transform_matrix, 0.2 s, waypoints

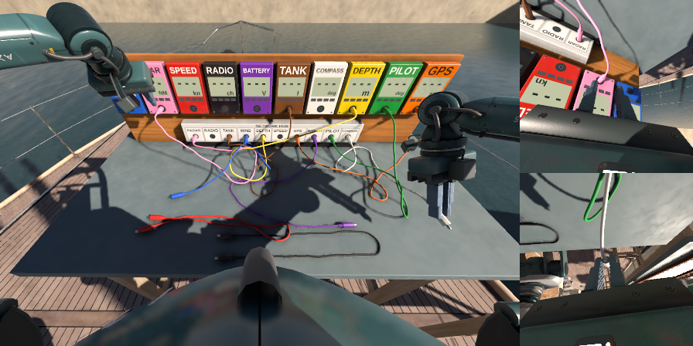R 329 -379 100, -55 -16 -82, 27 -96 1, 13. L 598 309 212, 59 12 -80, -22 97 -1, 31. Base. Head 0 46. Camera 109 0 440, 70 0 -72, 0 -100 0
right matrix: 0.787 0.272 -0.554 0.329 0.219 -0.962 -0.163 -0.379 -0.578 0.007 -0.816 0.100; gripper: 0.013
left matrix: -0.779 -0.223 0.587 0.598 -0.185 0.975 0.124 0.309 -0.599 -0.012 -0.800 0.212; gripper: 0.031
base: 0.000 0.000 0.000
head: -0.001 0.801

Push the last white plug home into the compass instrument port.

right matrix: 0.725 0.542 -0.425 0.362 0.467 -0.841 -0.275 -0.357 -0.506 0.001 -0.862 0.140; gripper: 0.000
left matrix: -0.779 -0.486 0.396 0.556 -0.437 0.874 0.213 0.299 -0.450 -0.007 -0.893 0.216
